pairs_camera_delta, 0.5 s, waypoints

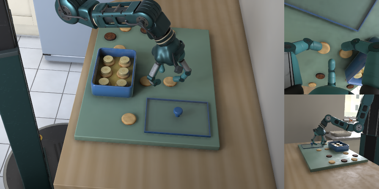R 73 -50 1256, -5 70 72, -97 -21 14, 48, tips 0 -32 136, 28 16 136, -28 16 136. Base. Camera 1829, 4 -70 -72

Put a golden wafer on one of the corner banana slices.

position x=+18 y=-1 z=+35 rotation rx=+0.3 ry=-3.0 rz=-3.3 grip=+1 thumb thumb_x=+0 thumb_y=+0 thumb_z=+0 index index_x=+0 index_y=+0 index_z=+0 middle middle_x=+0 middle_y=+0 middle_z=+0 | base forward=+0 left=+0 turn_left=+0.0
